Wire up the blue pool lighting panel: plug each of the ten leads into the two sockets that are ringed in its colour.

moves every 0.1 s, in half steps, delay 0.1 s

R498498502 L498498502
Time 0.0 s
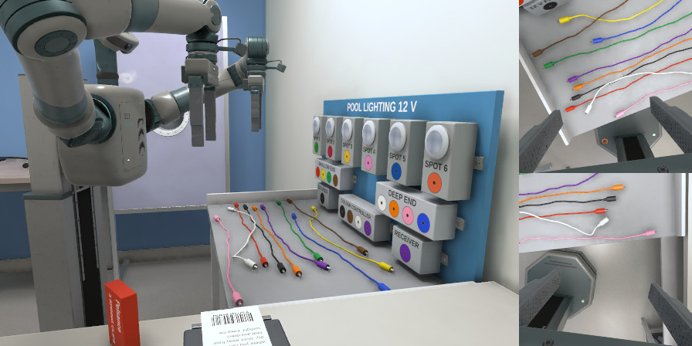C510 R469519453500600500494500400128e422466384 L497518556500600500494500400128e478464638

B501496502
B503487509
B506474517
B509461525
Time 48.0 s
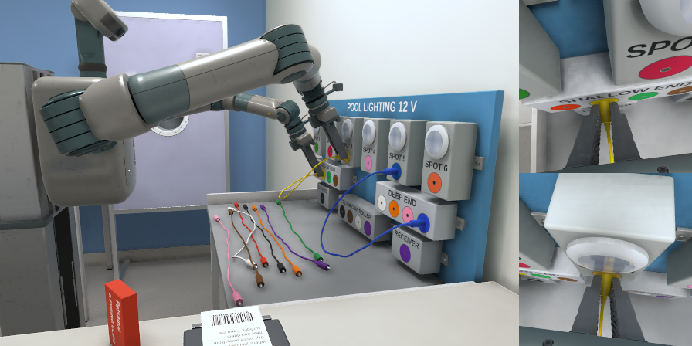C510 R568538535547587516520508402013e515473443 L558562584548587510520500402014e456488622

R508498500 L508498500499502494500
R502498498503500497512 L500498498501502494512
R500498498 L500498498
L495502497501502496500
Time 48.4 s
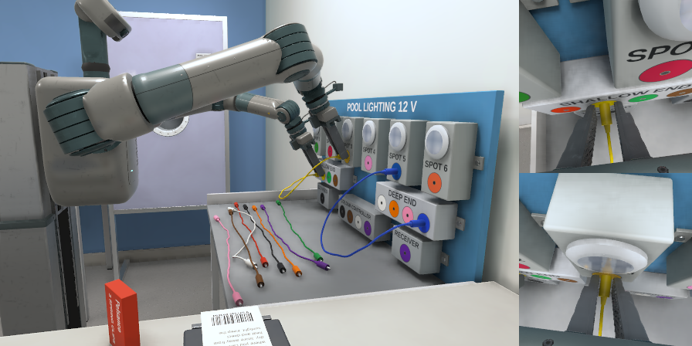C510 R568538535547587517520508402025e515471442 L558561584549587510519500402026e455488623

hold
R497498497 L497500497
R493492496 L491492496
R483484492 L483480494500500500500
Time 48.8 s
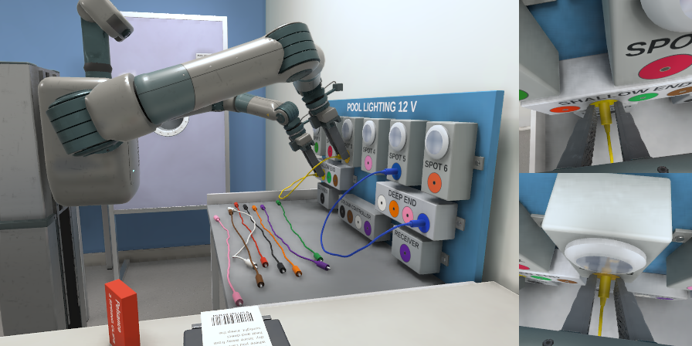C510 R568538535548586517520508402025e515471441 L558562584550586509519500402026e454488624

R469470481500504500500 L464468494500496500500
R456462468500508500500 L444462494500492500500
R447464443500518500500 L422464499500482500500
R443476422500528502500 L405474506500472500500e460480522
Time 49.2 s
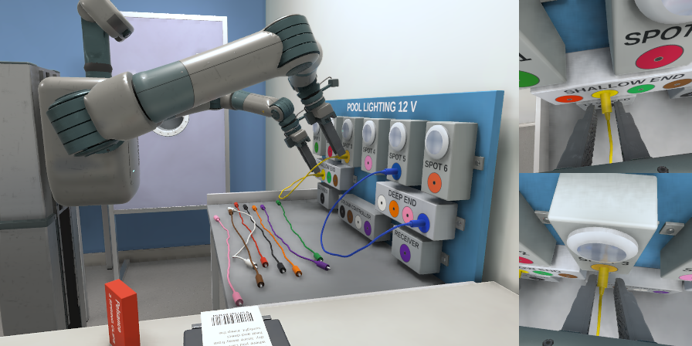C510 R562534531549586515516508402025e514466437 L551557583550586511522500403026e450485627

R448494403498538502500 L395490512500462500500e463484521
R453508389497544503500e491472455 L390504517500456500500
R456518382498548502500e491476455 L389520521500452502500
R457522380497550503500e493480456 L391532521500450502500
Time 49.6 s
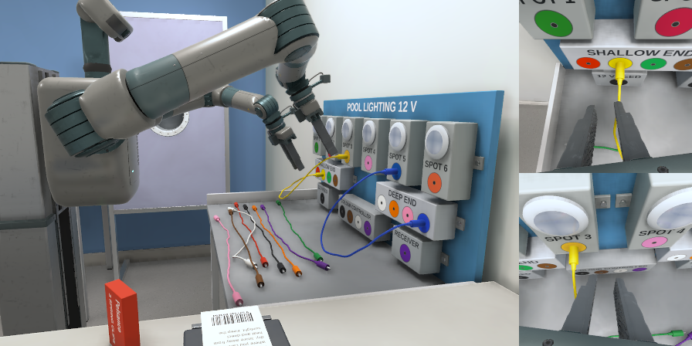C510 R555534516550586504494508400025e512461429 L534557586547586522543499410026e443484630

R459522380497550503500 L391546523500450502500
R458522382497550503500 L391556521500448502500
R460522385497550503500 L393564522500448502500
R460522385495552503500 L395566520500448500500
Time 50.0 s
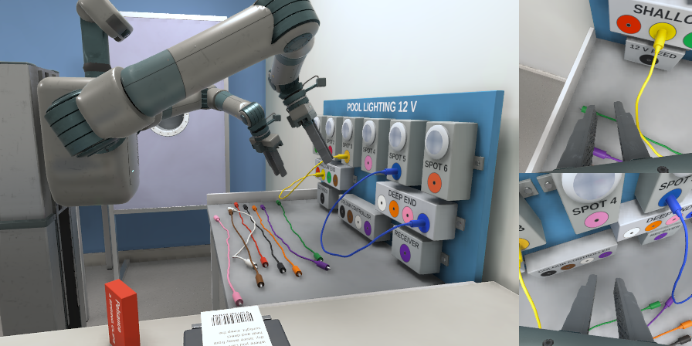C510 R548538497548587489467507406025e511458421 L517565590538586533567499425026e441487633

R459522387495552503500 L395570520502450500500
R459524387495552503500 L395570520502450500500
R462526391498550502500e498502463 L400568519500450502500e503538503
R465534398498550502500 L406562518500450502500
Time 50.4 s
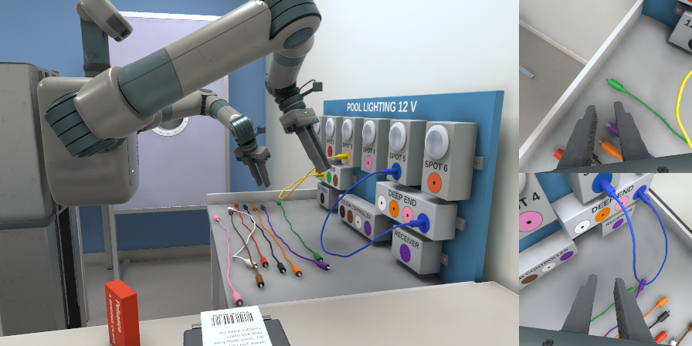C510 R543542480542587475442505418025e511458415 L501577593528586543584499446026e440494634

R471550416498550502500 L423550516500450502500
R477570436497550503500 L442538512500448500500
R485594458497550503500 L464524506500448500500
R491610476497550503500 L479514504500448500500
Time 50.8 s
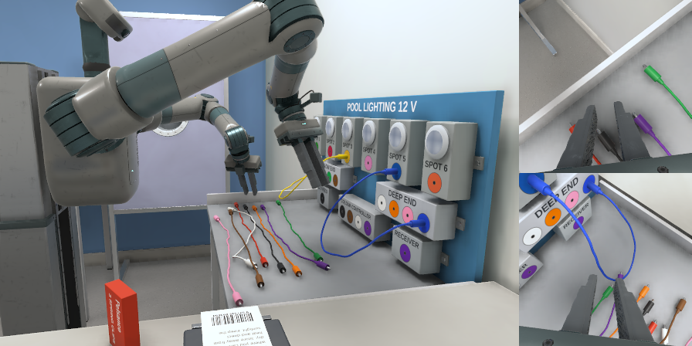C510 R539552468533587464422503437025e513463413 L490584595515586548596499472026e442498634

R495622487495550503500e534578552 L490506500500450502500
R495624493498550502500 L492502498500450502500
R495620495498548502500 L498500500500452500500
R495612495498544500500 L504500499500456500500
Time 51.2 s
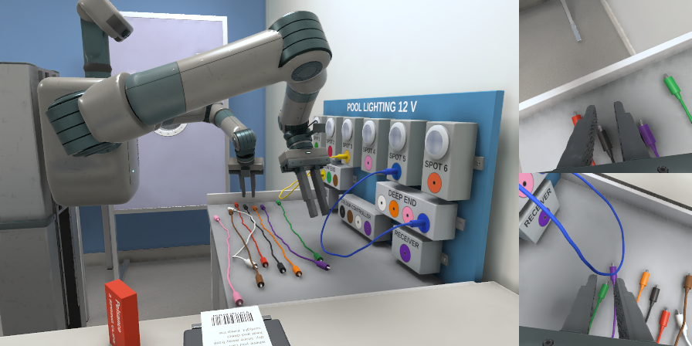C510 R538571467520587455408501461025e518475421 L489585596500587550600500500026e447500631

R495594495498536502500 L522502503500464500500e531502478
R497570497500528500500 L541502507500472500500
R497542497 L563504510500482500500
R498520498 L579504513
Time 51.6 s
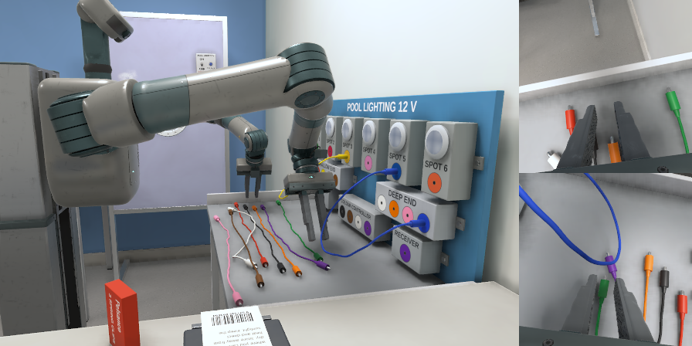C510 R538584466511586451402500478025e520485425 L494586597491587549598500517026e451500628

R498508498500504500500 L591506516
R498502498500502500500 L597506517
L595508517
L586506517
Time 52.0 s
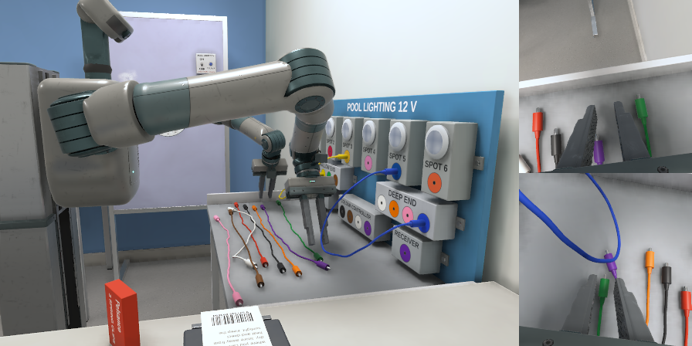C510 R538585466510586451402500479025e520486425 L509587600490587549598501519026e458502623

L567504513
L547502508
L528500504
hold
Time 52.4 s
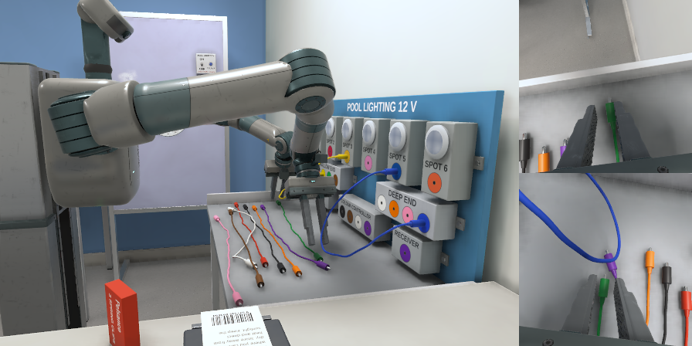C510 R538585466510586451402500479025e520486425 L518588602490587549598501519026e462503619

hold
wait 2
R498506498 L498502500
R498518498500502500500 L498508500
R498532498500504500500 L496516499502502500500
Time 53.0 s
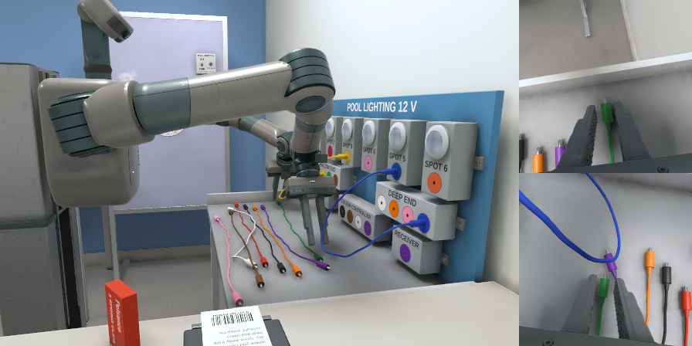C510 R538586466510586451402500479025e520487425 L519589602491587549598500519026e462503619

R498542498500506500500 L497522497e508510493
R498542498 L498526498e508512493
R498534498 L498526498e505512495
R496526499 L498522498e505512495
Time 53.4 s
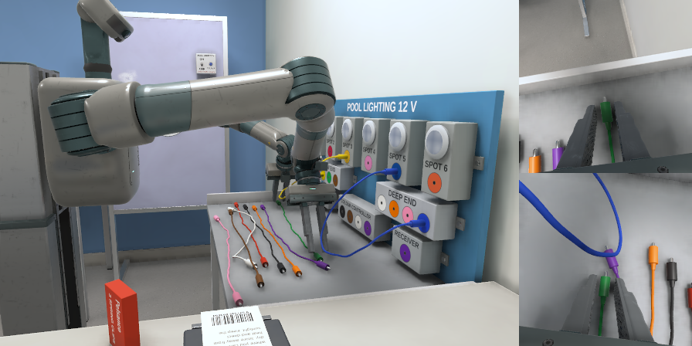C510 R538592466509586450402500482025e521491427 L519592602491586549598500518026e463505618

R498518500 L498516498
hold
R498504498
hold
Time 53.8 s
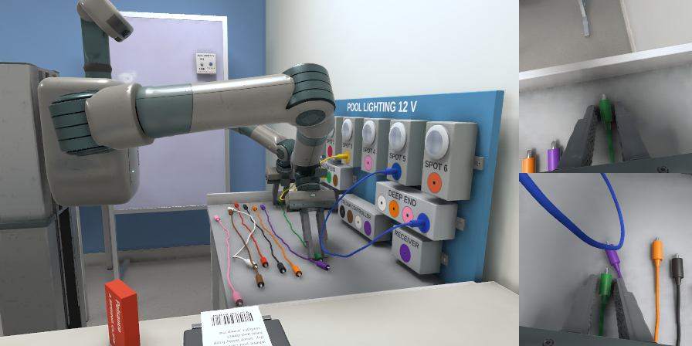C510 R538595466509586450402500482025e521493427 L519595602491586550598500518026e463505618

R498502498500502500474 L498502498498500500474
hold
hold
L498502500
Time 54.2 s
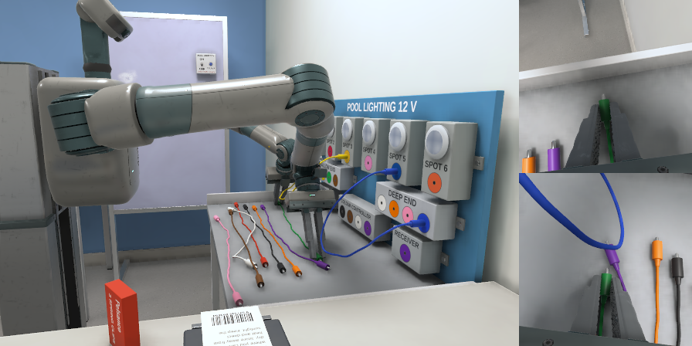C510 R538595466509586450401500483014e521493427 L519595602491587549598500518014e463505618

R498500498 L498500500
R498490500 L498490498
R498478500 L498478498
R498456502 L499456496
R498442502 L497440493
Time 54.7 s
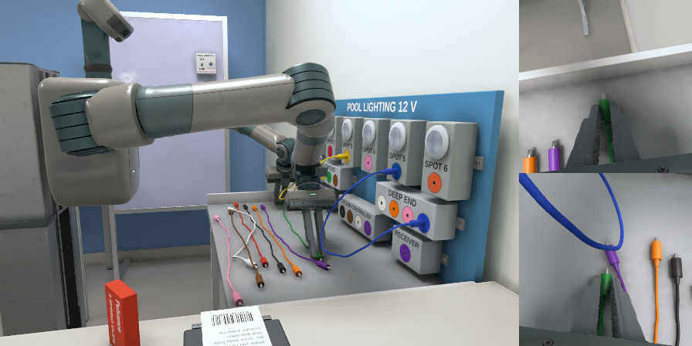C510 R538592466508586450401500483014e521492427 L519593602491587549598500518014e463504619

R498440502 L497440493
R498452502 L497450493
R498468502 L501468496
L498482498502500500500
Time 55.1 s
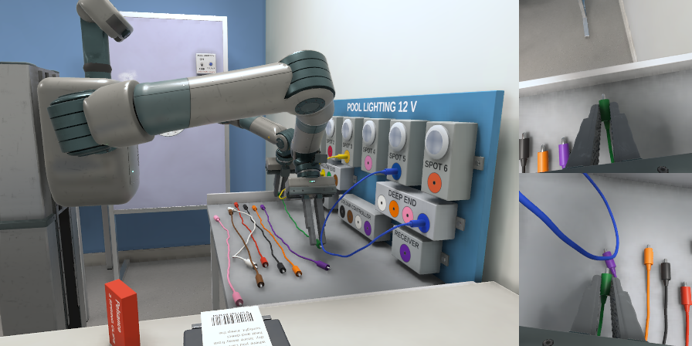C510 R538584467508586450401500483014e520487426 L519584601491587549598500518014e462500619

L498492498
hold
hold
hold
